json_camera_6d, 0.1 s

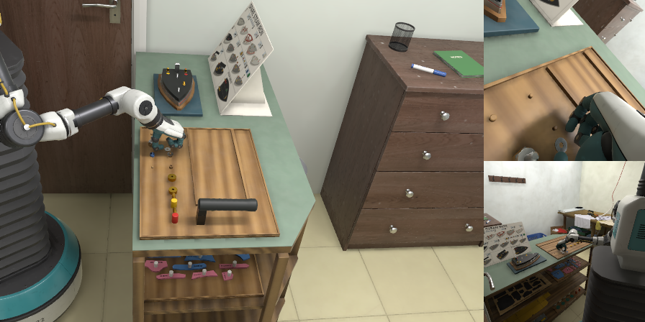R -232 -38 1581, -13 78 62, 86 -22 46, 15, tips 17 26 107, 17 68 108, 6 43 74, -10 40 66, -21 39 60. Base. Camera 979, 13 -78 -61
{"arm": {"position": [-0.232, -0.038, 1.581], "rotation": [-0.490, -0.593, 0.639, 0.861, -0.217, 0.459], "gripper": 0.015, "thumb": [0.017, 0.026, 0.107], "index": [0.017, 0.068, 0.108], "middle": [0.006, 0.043, 0.074], "ring": [-0.010, 0.040, 0.066], "little": [-0.021, 0.039, 0.060]}, "base": [0.000, 0.000, 0.000]}

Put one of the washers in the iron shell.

{"arm": {"position": [-0.232, -0.036, 1.582], "rotation": [-0.490, -0.593, 0.639, 0.862, -0.217, 0.459], "gripper": 0.015, "thumb": [0.017, 0.025, 0.107], "index": [0.017, 0.068, 0.108], "middle": [0.006, 0.044, 0.075], "ring": [-0.010, 0.040, 0.066], "little": [-0.021, 0.039, 0.060]}, "base": [0.000, 0.000, 0.000]}
